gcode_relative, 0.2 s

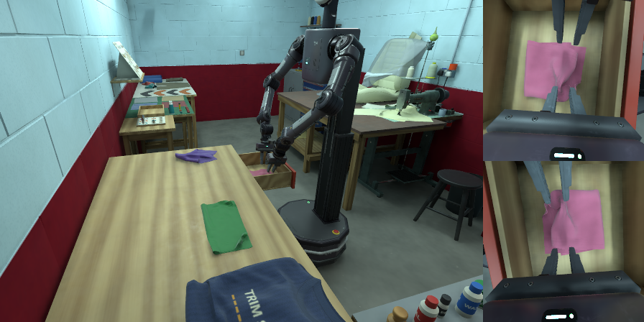R 372 -43 739, 14 25 -96, 99 -2 14, 22. L 370 68 738, 15 -37 -92, -99 -2 -15, 22. Base. Camera 937 1391 1463, -25 -87 -42, -96 28 0

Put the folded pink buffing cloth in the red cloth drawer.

T1 G91 G1 X-9.6 Y-0.7 Z5.6 A-0.2 B0.8 C-0.1 S21.8
T2 G91 G1 X-9.6 Y0.2 Z5.4 A0.3 B1.0 C0.0 S22.4
